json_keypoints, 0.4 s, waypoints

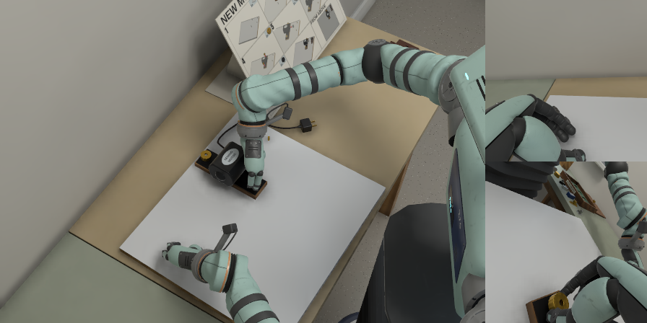R 452 -242 49, 1 1 -100, -6 100 1, 9, tips 13 25 105, 13 56 105, 6 37 63. L 586 -67 33, 6 -62 -78, -100 -8 -2, 20, tips 12 -23 104, 17 -55 105, 3 -56 105. Base. Camera 393 618 1336, 6 -58 -82, -99 -10 0
{"right": {"points": [450.9, -243.1, 168.9, 452.3, -256.6, 48.7, 450.7, -227.6, 49.0], "thumb": [12.9, 24.8, 104.8], "index": [12.9, 55.7, 105.5], "middle": [5.6, 37.2, 63.3]}, "left": {"points": [578.3, 7.3, 126.1, 566.0, -69.0, 32.2, 605.4, -66.0, 32.9], "thumb": [12.3, -23.2, 104.2], "index": [17.4, -55.0, 105.2], "middle": [3.4, -55.7, 105.1]}, "base": [0.0, 0.0, 0.000]}

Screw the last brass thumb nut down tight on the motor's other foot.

{"right": {"points": [452.7, -243.6, 167.9, 454.1, -260.9, 47.7, 452.0, -224.3, 48.0], "thumb": [11.9, 19.6, 104.4], "index": [14.2, 60.7, 105.1], "middle": [5.6, 37.2, 62.9]}, "left": {"points": [580.2, 7.5, 113.1, 561.4, -68.7, 19.1, 610.6, -64.9, 19.1], "thumb": [12.3, -23.1, 104.2], "index": [17.3, -55.2, 105.3], "middle": [-1.0, -75.2, 110.1]}}
